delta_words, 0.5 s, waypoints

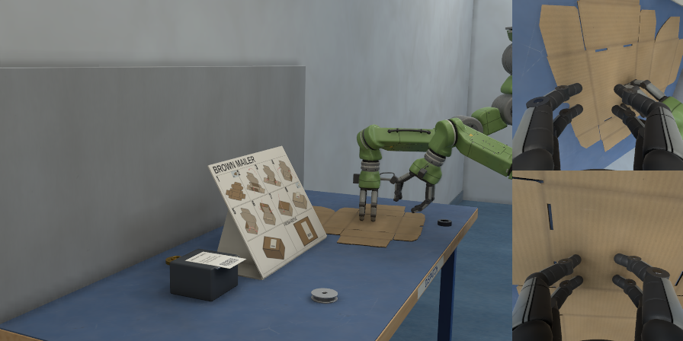R 370 492 2031, -1 100 0, -21 -1 -98, 47, tips 18 -31 147, 18 32 147, -18 31 147, -18 -32 147. L 469 423 1912, -41 89 22, -78 -46 42, 46, tips 18 31 146, 18 -31 146, -18 -31 146, -18 31 146. Base. Camera 1350, 0 17 99, 100 0 0

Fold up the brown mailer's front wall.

R right 7 down 20 tipright 1 close 1t500500500i500499502m500500500r500504500 L right 49 down 45 near 7 tipnear 1 cw 6 tipright 2 open 1i500500500m500500500r500500500 B500500500
